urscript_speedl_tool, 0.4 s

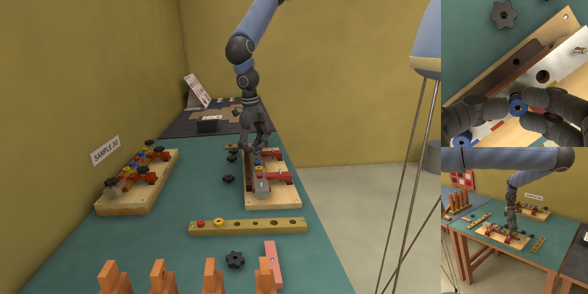R 97 356 861, 5 100 5, 71 -7 70, 11, tips 0 -17 158, 15 17 161, -15 17 160. Camera 426, -3 36 93, 100 9 0

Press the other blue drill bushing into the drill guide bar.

speedl(in_tool([-0.001, -0.001, 0.018, -0.01, 0.03, 0.00]), a=5)
rq_move(255)
set_thumb([0.000, 0.000, 0.000])
set_index([0.000, 0.000, 0.000])
set_middle([0.000, 0.000, 0.000])
